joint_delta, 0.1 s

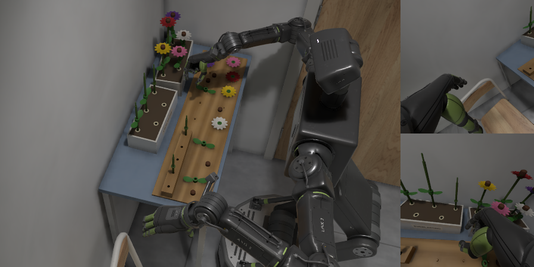R joints 39 66 -44 116 51 -58 72, 500 -261 910, 12 42 -90, 96 -29 -1, 17, tips 15 25 124, 15 69 125, 7 44 74, -10 40 66, -21 39 59. L joints 54 104 -38 116 94 -67 19, 381 447 1071, 0 0 -100, -100 0 0, 96, tips 15 12 123, 21 -106 124, 4 -106 125, -13 -107 122, -28 -104 102. Torso joints 395. Base. Camera 221 992 2254, 11 -60 -80, -97 -25 5

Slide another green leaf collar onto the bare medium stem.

R474547491468616599340500t500500500i500500500r500500500l500500500 B500500500
